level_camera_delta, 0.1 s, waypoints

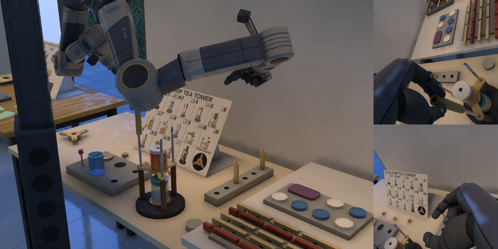R 114 301 1148, -62 64 45, 58 0 81, 13, tips 15 27 124, 16 67 125, 6 43 74, -10 40 66, -21 39 59. L -162 427 1329, 5 100 4, -98 4 18, 8, tips 15 -34 124, 23 -55 125, 7 -60 125, -10 -43 56, -22 -42 51. Base. Camera 772, -1 35 94, 100 2 0

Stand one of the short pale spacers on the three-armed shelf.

R500500500500500500499t500500500i500499500m500500500r500499499l500500500 L500538500500500500492t501487496i499504499m499509496r500501500l501501501
